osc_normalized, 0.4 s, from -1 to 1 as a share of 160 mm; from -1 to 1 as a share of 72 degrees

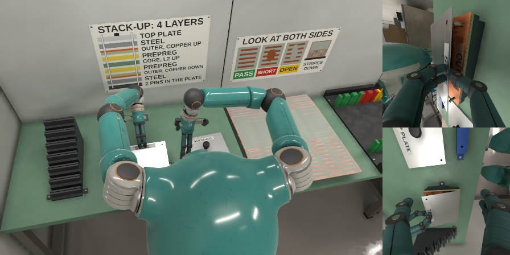R 342 50 185, -1 18 -98, -100 -8 -1, 126, tips 0 -75 146, 12 74 147, -12 74 147. L 416 211 90, -81 -7 -58, 58 3 -82, 0, tips 0 8 145, 12 -6 145, -12 -5 146. Base. Camera -394 135 1115, 65 -11 -75, -13 -99 3

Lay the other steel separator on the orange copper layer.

[0.000, 0.000, 0.000, 0.000, 0.000, 0.000, -1.00, 0.000, 0.000, 0.000, 0.000, 0.000, 0.000, 0.000, 0.000, 0.000, 0.005, 0.003, -0.012, 0.002, -0.007, 0.000, 1.00, 0.000, -0.006, -0.006, 0.000, 0.000, 0.000, 0.000, -0.006, 0.007, 0.000, 0.000, 0.000]
